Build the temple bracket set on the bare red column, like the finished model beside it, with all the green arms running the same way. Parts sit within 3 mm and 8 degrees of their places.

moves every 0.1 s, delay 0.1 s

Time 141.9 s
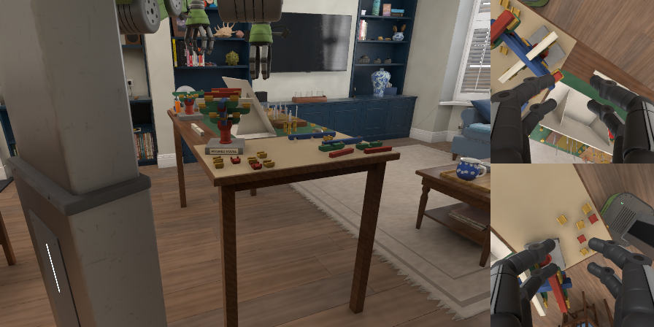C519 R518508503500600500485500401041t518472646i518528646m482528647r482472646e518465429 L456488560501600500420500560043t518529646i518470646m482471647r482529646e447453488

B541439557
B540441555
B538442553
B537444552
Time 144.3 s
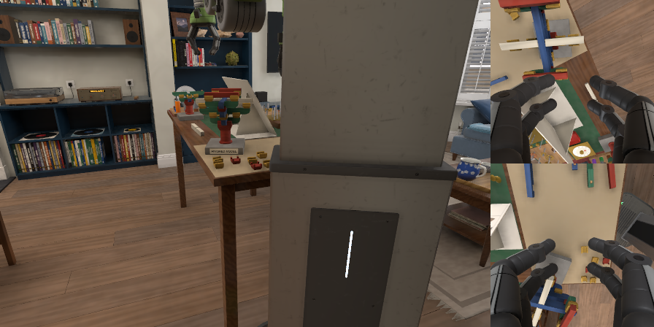C519 R544507536500600500535500406041t518472646i518528646m482528647r482472646e579465471 L463488557500600501401500513043t518529646i518470646m482471647r482529646e488453490

B547500500
B548500500
B548500500
B547500500
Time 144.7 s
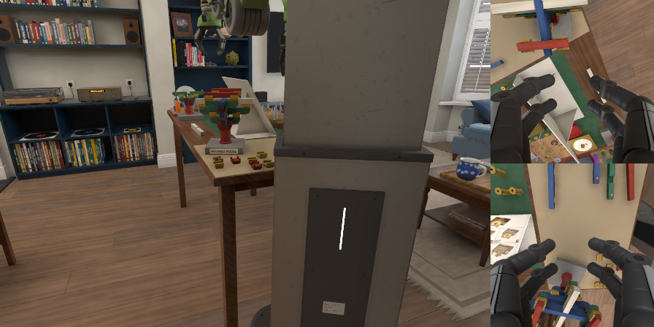C519 R548508560500600500535500406041t518472646i518528646m482528647r482472646e583465495 L466488580500600500401500513043t518529646i518470646m482471647r482529646e492453514

B545500500
B541500500
B536500500
B530500500
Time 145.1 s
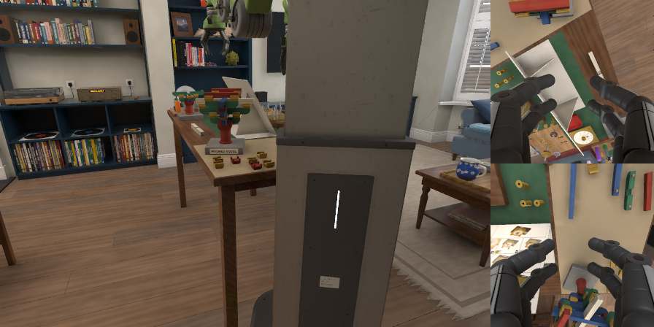C519 R551508579500600500535500406041t518472646i518528646m482528647r482472646e585465513 L469488599500600500401500513043t518529646i518470646m482471647r482529646e494453532

B522500500
B514500500
hold
hold
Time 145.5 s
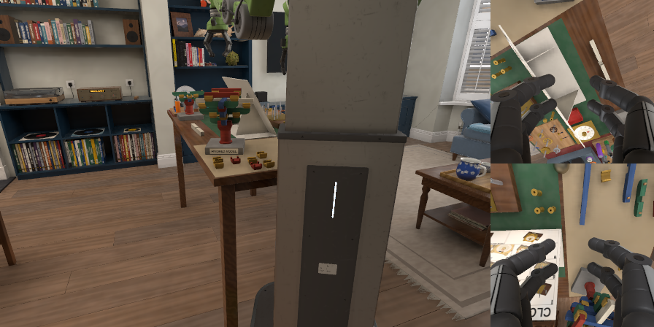C519 R552508587500600499535500406041t518472646i518528646m482528647r482472646e586465519 L471488608500600500401500513043t518529646i518470646m482471647r482529646e495453538

hold
hold
hold
hold
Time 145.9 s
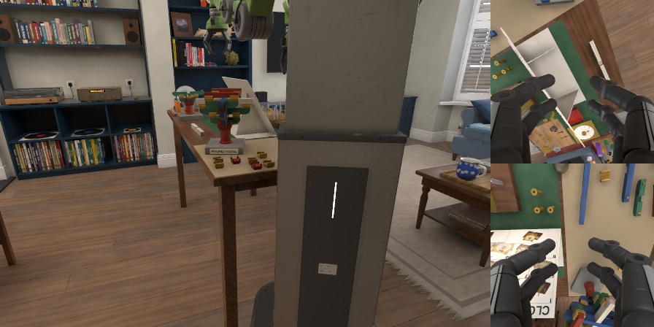C519 R552508586500600500535500406041t518472646i518528646m482528647r482472646e586465520 L470487606500600501401500513043t518529646i518470646m482471647r482529646e495453538

hold
hold
hold
hold
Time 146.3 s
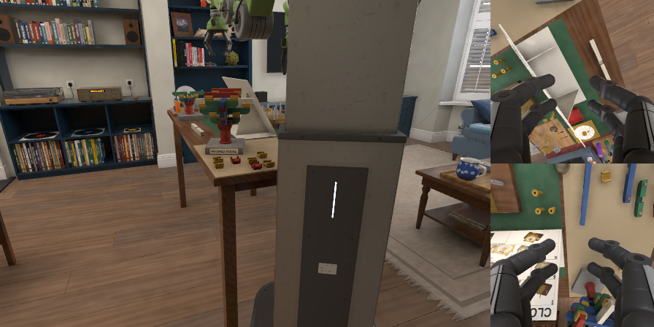C519 R552508587500600500534500406041t518472646i518528646m482528647r482472646e586465520 L471488607500600500401500513043t518529646i518470646m482471647r482529646e495453538

R508509496500507500500
R517522495500515500500
R526536494500523500500
R531543493500528500500
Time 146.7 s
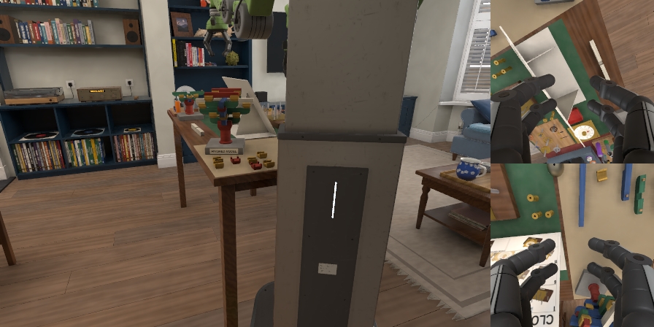C519 R556514585500600500520500402041t518472646i518528646m482528647r482472646e590473517 L470488607500600501401500513043t518529646i518470646m482471647r482529646e495453538

R534548490500531500500
R535550489501533500500
R534550489500533500500
R534550490500533500500
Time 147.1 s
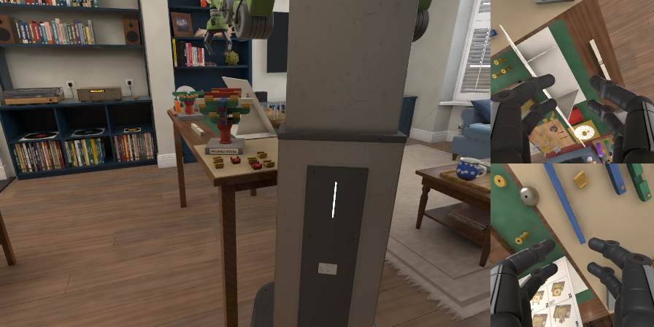C519 R570536581500600500473500404041t518472646i518528646m482528647r482472646e599490509 L471488607500600501401500513043t518529646i518470646m482471647r482529646e495453538

R534550491500533500500
R534549491500532500500
R531543492500529499500
R526537492501525499500
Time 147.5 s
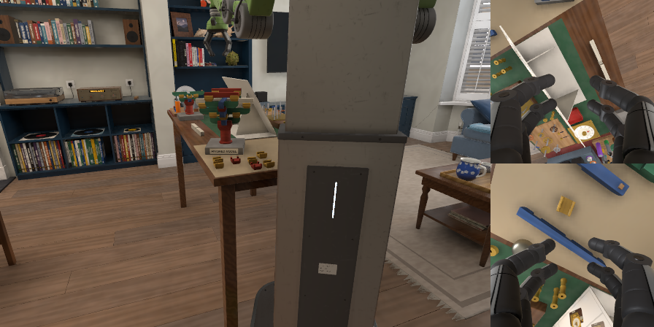C519 R585557577500600500431499427041t518472646i518528646m482528647r482472646e605501502 L470488607500600501401500513043t518529646i518470646m482471647r482529646e495453539

R519527494501519500500
R513518495500513500500
R507508497500506500500
hold
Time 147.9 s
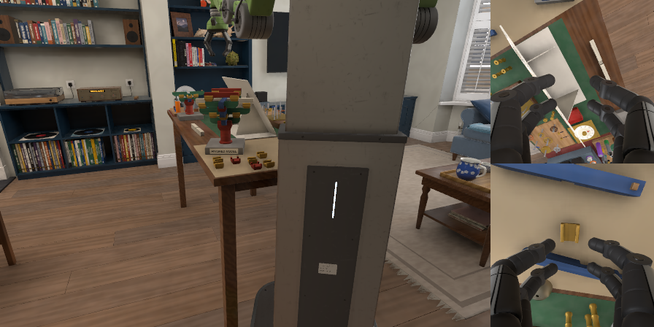C519 R592568575500600500415500447041t518472646i518528646m482528647r482472646e608504499 L471488607500600501401500513043t518529646i518470646m482471647r482529646e495453539

hold
hold
R501507500501502500500
R502515500501505500500
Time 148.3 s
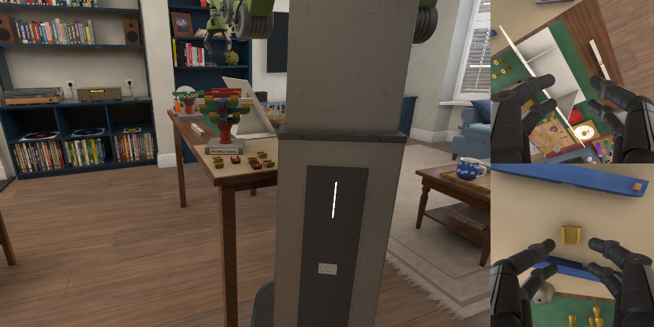C519 R592569575500600500415500447041t518472646i518528646m482528647r482472646e608504499 L470488607500600501401500513043t518529646i518470646m482471647r482529646e495453539

R502517500500504500500
R502515500500503500500
R501513499
R501509499
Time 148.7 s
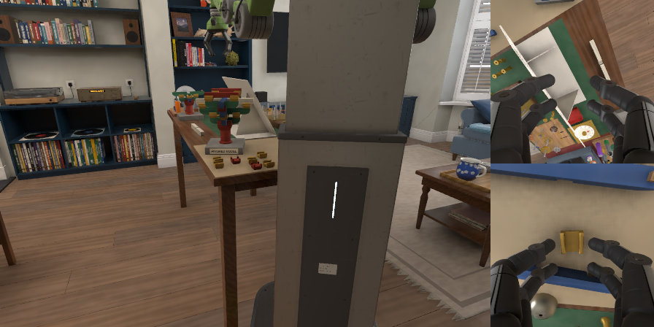C519 R592577575500600500412500452041t518472646i518528646m482528647r482472646e608505500 L471488607500600501401500513043t518529646i518470646m482471647r482529646e495453539

hold
R501500499
Rt500502500i500497500m500497500r500502500
Rt500507500i500495500m500495500r500505500
Rt500504500
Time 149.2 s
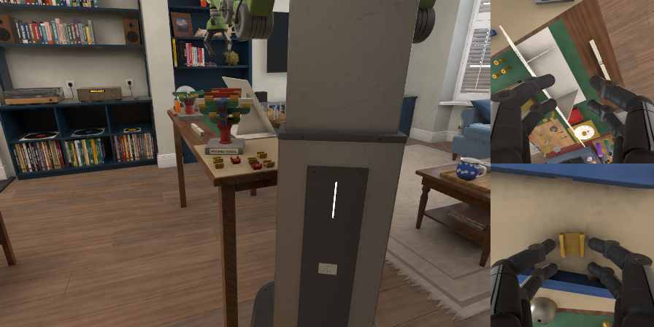C519 R592578575500600500412500452039t518473646i518527646m482527647r482472646e608506500 L471488607500600501401500513043t518529646i518470646m482471647r482529646e495453539

Rt500504500i500495500m500495500r500505500
Rt500504500i500495500m500495500r500504500
Rr500504500
Rt500501500i500497499m500497499r500503499
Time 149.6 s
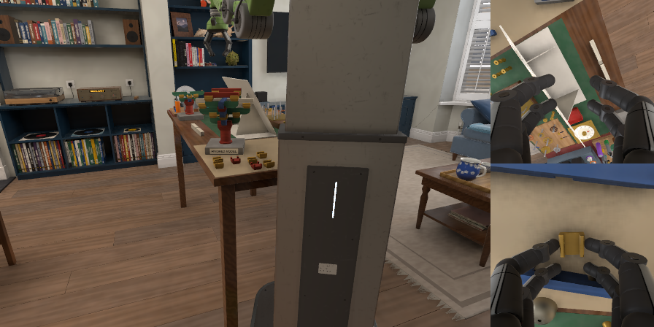C519 R592578575500600500412500452028t518478646i518522647m482521647r482478646e608506500 L471488607500600501401500513043t518529646i518470646m482471647r482529646e495453539

Rt500504499i500492497m500493498r500507498
Rt500505498i500490496m500492497r500508497
Rt500507498i500490497m500492498r500508498
Rt500508498
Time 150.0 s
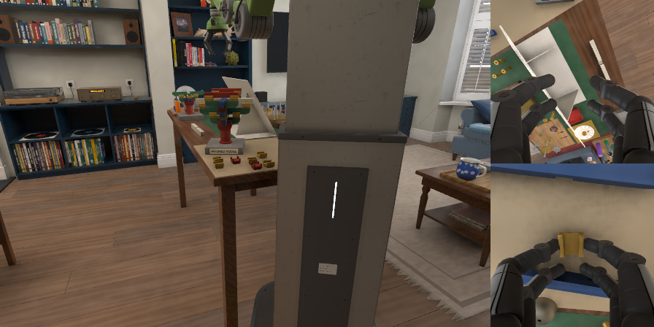C519 R592578575500600500412500452026t518478646i518520646m482514644r482485644e608506500 L471488607500600501401500513043t518529646i518470646m482471647r482529646e495453539

hold
Ri500490498
R501498499 L503499498t500498500i500502500m500503500r500498500
R503490499 L513504498500503500500t500496500i500504500m500505500r500495500
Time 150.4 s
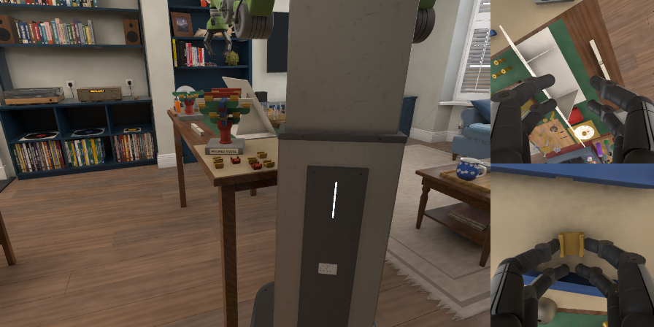C519 R592578575500600500412500452026t518479646i518521646m482511644r482488644e608506500 L471488607500600501401500513043t518529646i518470646m482471647r482529646e495453539

R507480500500501500500t500505498i500491497m500501500r500499500e501499500 L525510497500505500500i500504500e513506494
R516470503500504501500t500504499i500492498m500502501r500498501e505494502 L539515495500508500500t500496500i500504500m500505500r500495500
R525462506500506500500i500493498m500503501r500497501e504495503 L549517494500510500500t500496500i500504500r500496500e525509487
R533457508500507500500e504497505 L555519492500511500500t500499500i500501500r500498500e527512485
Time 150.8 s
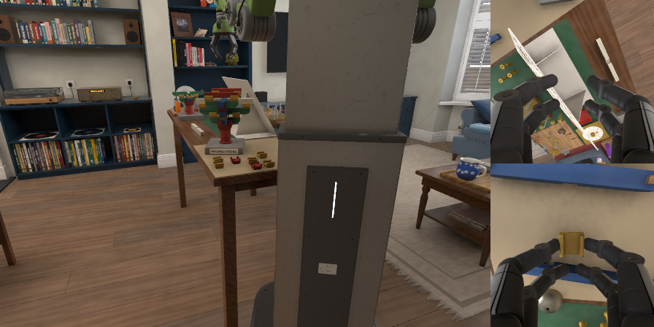C519 R597568576500600501410500456026t518479647i518521647m482512644r482487644e610504499 L483493605500600501403500523034t518524646i518475646m482476647r482524646e504457534

R537456508499508500500e505498507 L557520490500512500500t500496499i500507498m500507498r500493498e526518486
R539454510499509500500i500494498 L556519487500513500500t500501500i500500501m500501500r500499500
R539455510499509500500 L555519484500512500500t500497500i500505499m500505499r500495499
R539455510499509500500t500506498i500492498m500499500r500501500 L554519481499512500500t500500501i500499501m500497501r500502501
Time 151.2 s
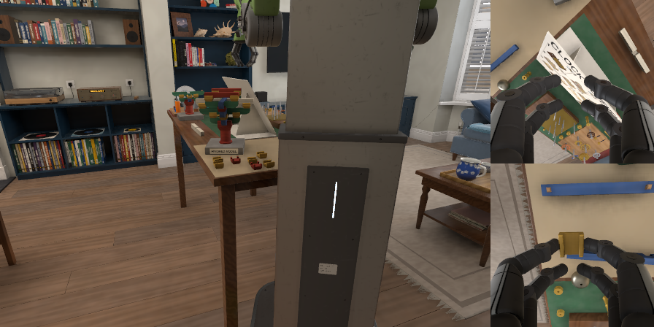C519 R613549580500600501406500467026t518478647i518521647m482513645r482486644e615501504 L507502600500600501408499540028t518522646i518478646m482481646r482520646e514465525

R539456509499509499500 L552521478499512499500t500498500i500503500m500502500r500497500
R539455509500509499500 L550524476500512499500t500501501i500499501m500497501r500503501
R539456509500509499500 L549527475500512499500t500501500
R540456510500509500500 L546530475499512500500
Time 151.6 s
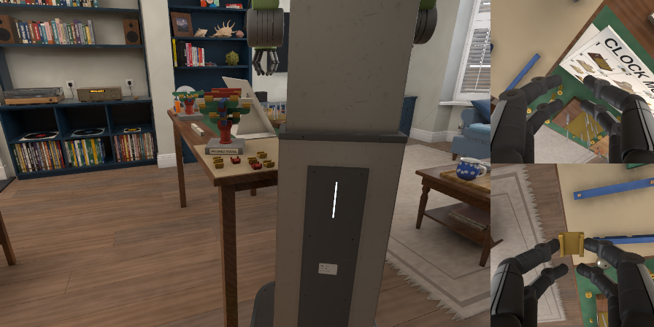C519 R630530583500600501402500480026t518479646i518521647m482513645r482487644e622490511 L529512590500600501417499556027t518521647i518479646m482480646r482520646e522475515

R540456510500509500500 L545532476499511500500
R539456510499509499500 L543534477500511499500
R538456510499509499500t500504498i500493498m500501500r500499500 L542535477500511499500
R538456509500509500500i500494498 L542535476500511499500
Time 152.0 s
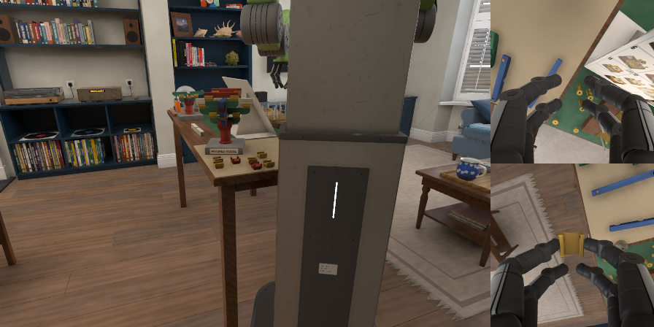C519 R647511588500600500400500494026t518479646i518521647m482513645r482487644e630474519 L548526579499600501428499569028t518522646i518479647m482479647r482522647e527486507

R537457508501508500500m500502500r500498500 L543535476500511499500
R533461507500507499500t500506498i500491497m500499499r500501499 L543535477500511499500
R528467506500507499500t500507498i500490497m500497499r500503499 L543535477500511500500
R520476504500505500500 L542534478500511499500
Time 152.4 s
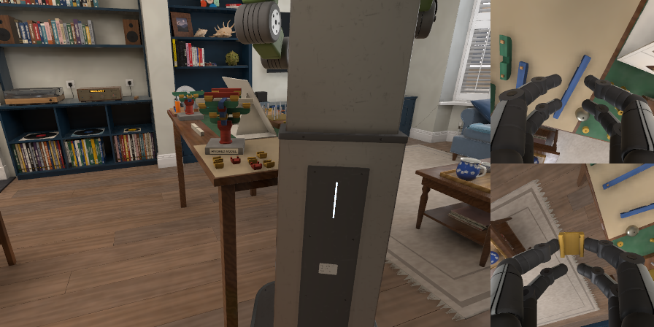C519 R663494591500600500400500505026t518479646i518521646m482513644r482486644e638457524 L566542568499600500440499580028t518522646i518479647m482479647r482522647e530494501

R513484502501503500500 L542534478500512499500e511510496
R506491500i500490497 L542535478500511499500
Re498480497 L541534478500510499500
R498498499500500499500e497481496 L537530480500510499500e508507500
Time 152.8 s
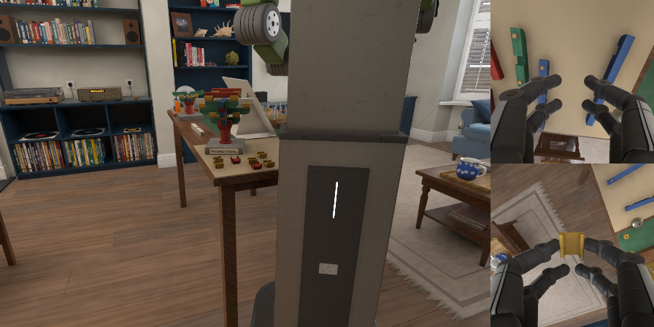C519 R669488592500600500400500509026t518479646i518521646m482511644r482489643e641454525 L585557558499600500454499589028t518522646i518479647m482479647r482522647e536499499

R498499499 L531525484500509499500
L523518489500506499500
L514513492500504499500
L507505496
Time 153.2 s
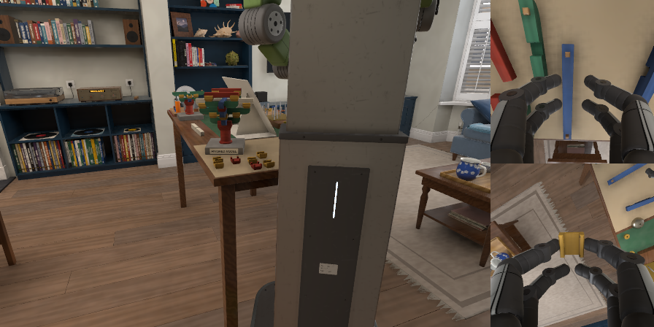C519 R669488592500600500400500509026t518479646i518521646m482511644r482489643e640449524 L597568551499600500465500594028t518522646i518479647m482479647r482522647e541500500

hold
L499499500
hold
hold
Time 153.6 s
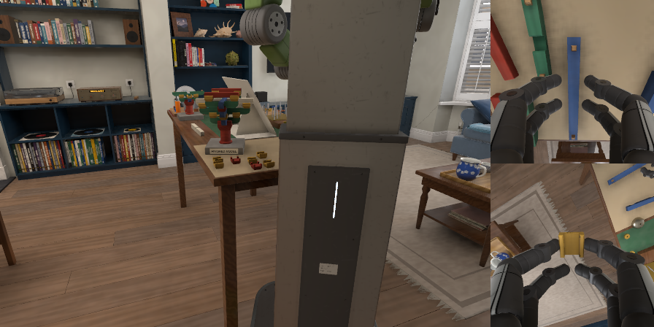C519 R669488592500600500400500509026t518479646i518521646m482511644r482489643e640449524 L598569551499600500466500594028t518522646i518479647m482479647r482522647e541500500

hold
R498499498
R497499498
hold
hold
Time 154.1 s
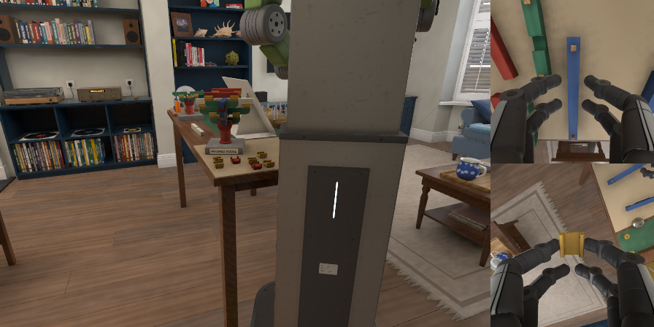C519 R668488592500600500400500509026t518479646i518521646m482511644r482489643e639449523 L598569551499600500466500594028t518522646i518479647m482479647r482522647e541500500

R498499499
hold
L503502501
L510506505501499499500
L514510507501498499500
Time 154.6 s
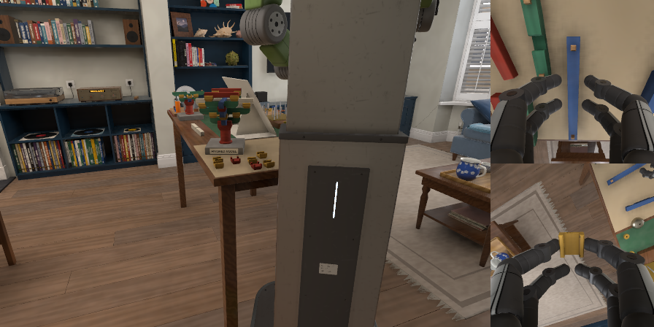C519 R668488592500600500400500509026t518479646i518521646m482511644r482489643e639449524 L599569551500600500466500594028t518522646i518479647m482479647r482522647e541500500

L514512506
L510512504500499500500
L504511502
L500508500
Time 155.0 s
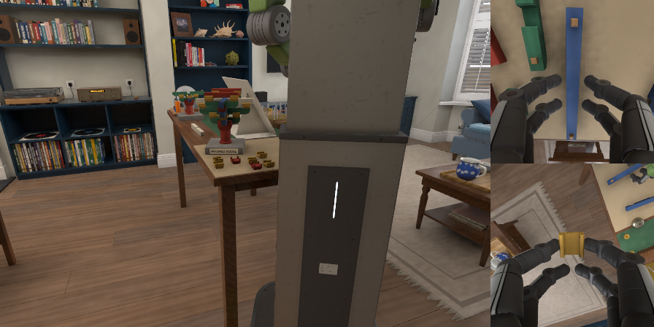C519 R668488592500600500400500509026t518479646i518521646m482511644r482489643e639449524 L605575554500600500464500593028t518522646i518479647m482479647r482522647e547499504

hold
hold
hold
Lt500496500i500505500m500505500r500495500
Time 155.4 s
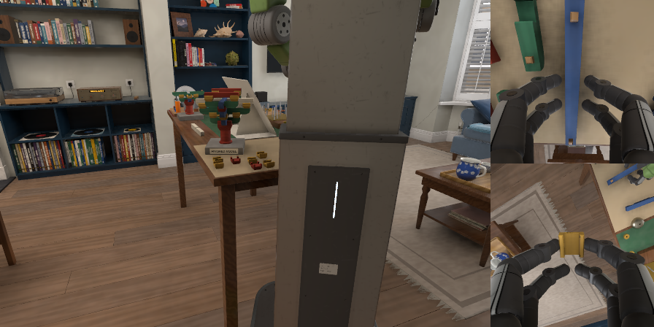C519 R668488592500600500400500509026t518479646i518521646m482511644r482489643e639449524 L605576554500600500464500593028t518522646i518479647m482479647r482522647e547500504

hold
Lt500496500i500505500m500505500r500495500
Lt500496500i500505500m500505500r500495500
Lt500496500r500496500
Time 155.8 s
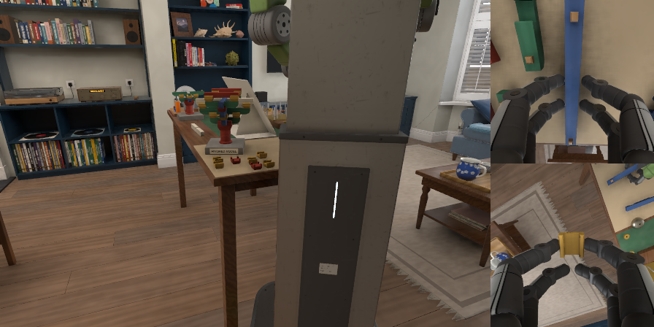C519 R668488592500600500400500509026t518479646i518521646m482511644r482489643e639449524 L605577554500600500464500593019t518518646i518483647m482483647r482517647e547500504

Lt500499500i500502499m500502499r500498499
Lt500497498i500507497m500507497r500493497
Lt500493497i500512495m500513495r500488495
Lt500491496i500514494m500515494r500485494
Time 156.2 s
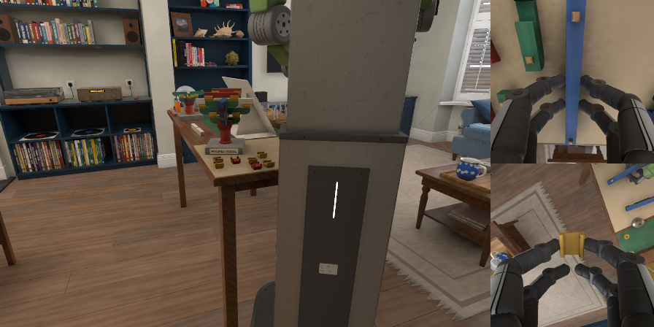C519 R668488592500600500400500509026t518479646i518521646m482511644r482489643e639449524 L605577554500600500464500593015t518516646i518485646m482485646r482515646e547500504

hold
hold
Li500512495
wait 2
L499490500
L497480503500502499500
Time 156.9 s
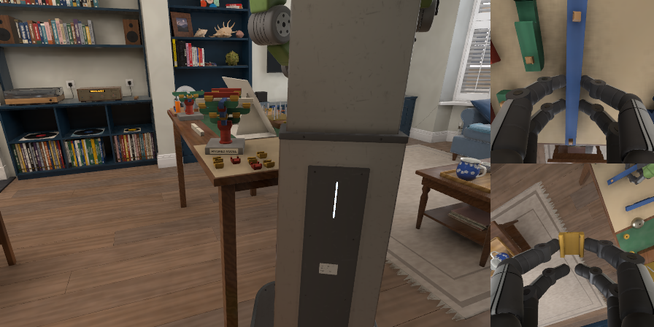C519 R668488592500600500400500509026t518479646i518521646m482511644r482489643e639449524 L605575554500600500464500593014t518516646i518486646m482486646r482515646e547499504

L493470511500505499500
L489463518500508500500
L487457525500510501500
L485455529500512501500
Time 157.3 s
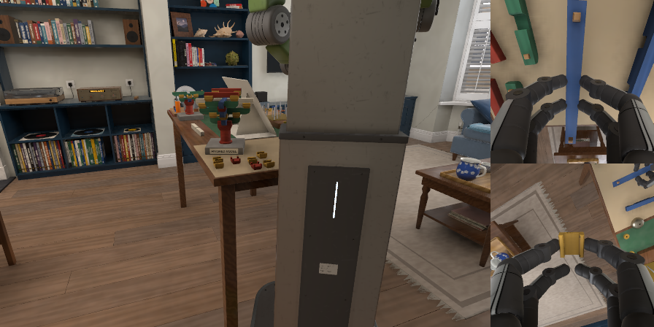C519 R668488592500600500400500509026t518479646i518521646m482511644r482489643e639449524 L602560562501600500474500597011t518514645i518488645m482487646r482514646e546495507

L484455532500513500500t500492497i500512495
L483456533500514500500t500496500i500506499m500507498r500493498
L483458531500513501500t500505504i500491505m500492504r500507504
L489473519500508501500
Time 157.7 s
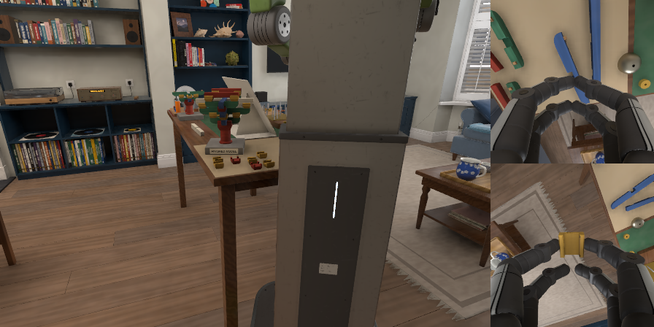C519 R668488592500600500400500509026t518479646i518521646m482511644r482489643e639449524 L596541576501600500493500600000t518509644i518495643m482493644r482507644e547486516

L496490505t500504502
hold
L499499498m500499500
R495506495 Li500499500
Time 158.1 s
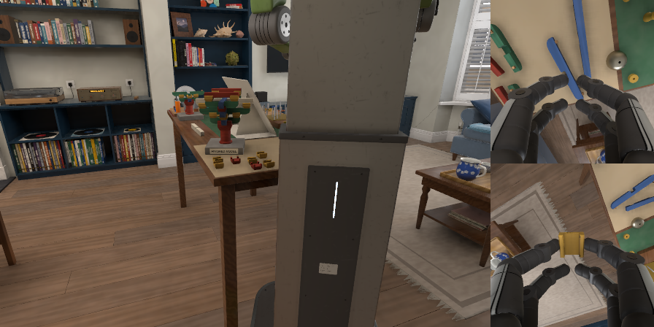C519 R668488592500600500400500509026t518479646i518521646m482511644r482489643e639449523 L595539578500600500496500600010t518513646i518487647m482487647r482513647e547484517

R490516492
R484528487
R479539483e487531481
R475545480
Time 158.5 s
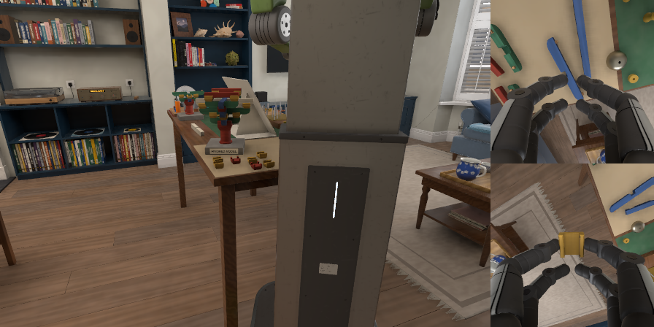C519 R662500588500600500400500509026t518479646i518521646m482511644r482489643e635459518 L595539578500600500496500600011t518513646i518487647m482487647r482513647e547484517

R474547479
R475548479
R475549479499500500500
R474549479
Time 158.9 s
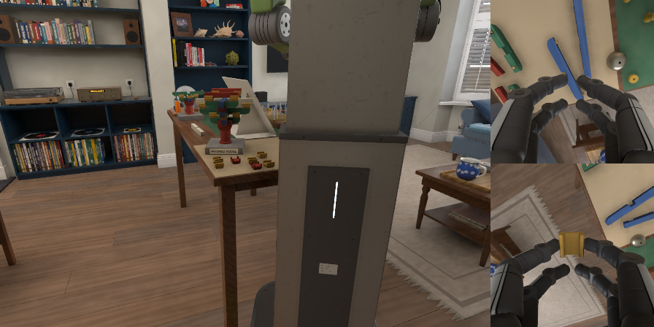C519 R653518580501600500400501509026t518479646i518521646m482511644r482489643e630472510 L595539578500600500496500600011t518513646i518487647m482487647r482513647e547484517

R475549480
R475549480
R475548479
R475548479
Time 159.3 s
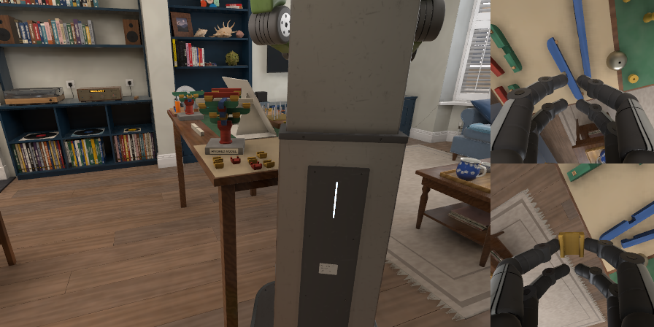C519 R642540572501600499400501509026t518479646i518521646m482511644r482489643e624487499 L595539578500600500496500600011t518513646i518487647m482487647r482513647e547484517

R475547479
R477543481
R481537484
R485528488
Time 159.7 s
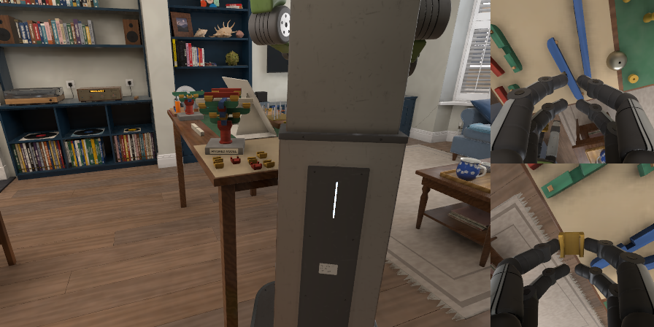C519 R630562564501600499400501509026t518479646i518521646m482511644r482489643e618499488 L595539578500600500496500600011t518513646i518487647m482487647r482513647e547484517

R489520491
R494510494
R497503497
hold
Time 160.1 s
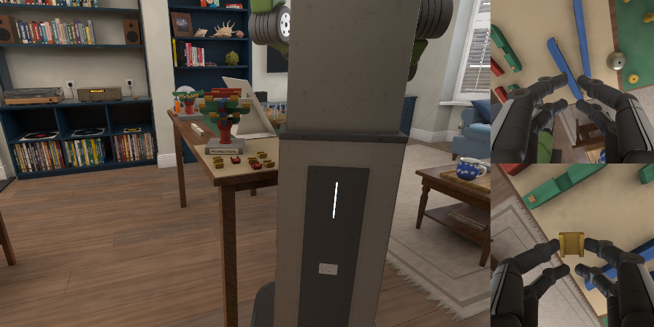C519 R627568562501600500400501509026t518479646i518521646m482511644r482489643e617502485 L595539578500600500496500600011t518513646i518487647m482487647r482513647e547484517

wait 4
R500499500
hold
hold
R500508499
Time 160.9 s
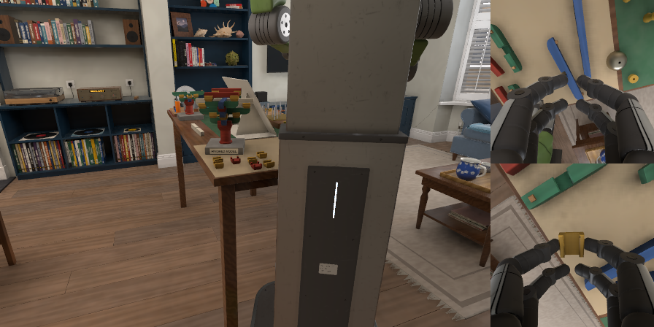C519 R628567562500600500400500509026t518479646i518521646m482511644r482489643e618501485 L595539578500600500496500600011t518513646i518487647m482487647r482513647e547484517

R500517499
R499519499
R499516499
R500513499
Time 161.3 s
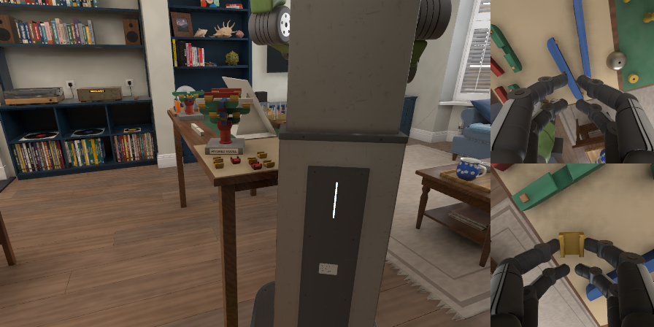C519 R628575562500600499400501509026t518479646i518521646m482511644r482489643e618503486 L595539578500600500496500600011t518513646i518487647m482487647r482513647e547484517

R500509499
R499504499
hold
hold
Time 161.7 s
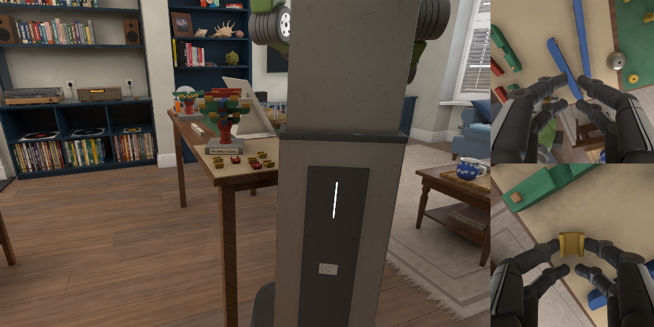C519 R628578562500600500400501509026t518479646i518521646m482511644r482489643e618504486 L595539578500600500496500600011t518513646i518487647m482487647r482513647e547484517

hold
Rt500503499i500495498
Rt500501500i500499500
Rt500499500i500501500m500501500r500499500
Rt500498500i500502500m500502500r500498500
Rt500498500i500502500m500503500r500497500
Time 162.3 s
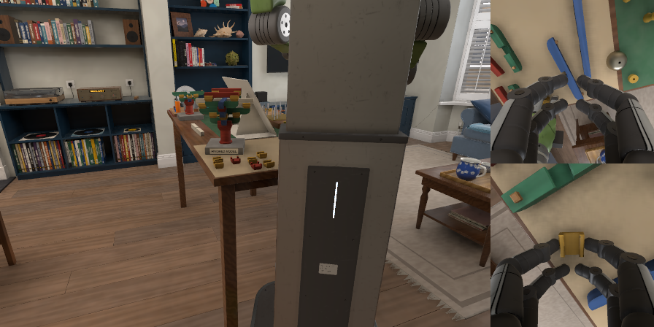C519 R628578562500600500400500509030t518477646i518522647m482512644r482488643e618504486 L595539578500600500496500600011t518513646i518487647m482487647r482513647e547484517

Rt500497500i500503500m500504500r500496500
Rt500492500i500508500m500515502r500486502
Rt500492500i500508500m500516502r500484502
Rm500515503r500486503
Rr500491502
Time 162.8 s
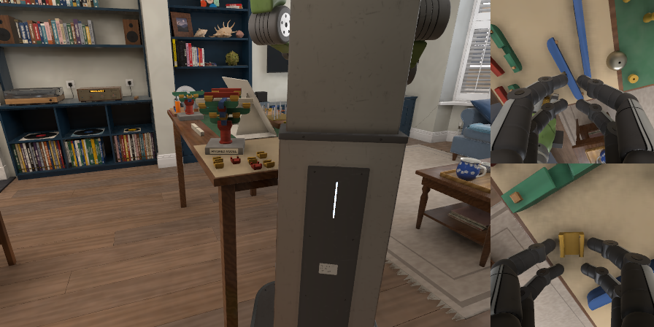C519 R628578562500600500400500509044t518469646i518529647m482525645r482475645e618504486 L595539578500600500496500600011t518513646i518487647m482487647r482513647e547484517

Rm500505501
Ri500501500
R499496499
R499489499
